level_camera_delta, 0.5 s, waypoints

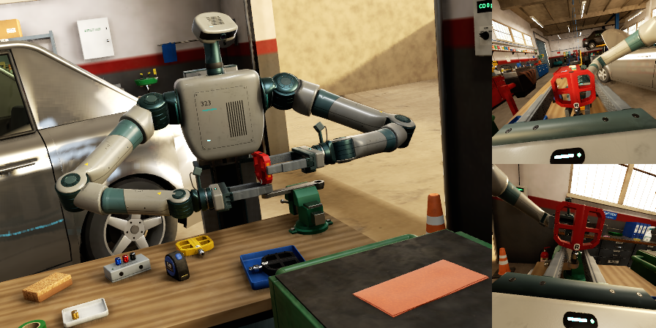R 4 436 1558, 99 -2 15, 15 0 -99, 39. L 3 373 1557, -95 0 -32, -32 0 95, 99. Base. Camera 1398, -3 22 97, 99 13 0

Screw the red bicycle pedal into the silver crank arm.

R496502502499413501500 L500500500500501500490 B500500500
